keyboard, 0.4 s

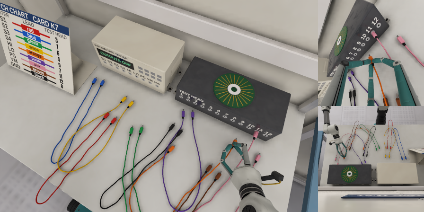R 280 667 167, 16 62 77, -12 78 -61, 6, tips 0 -6 198, 9 6 199, -10 6 199. Base. Camera 724, 0 89 45, 100 0 0

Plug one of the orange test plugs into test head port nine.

> d9 r2 w19 i1 q3 x6 thumb 0 3 -1 index -5 -2 -2 middle 5 -3 -3
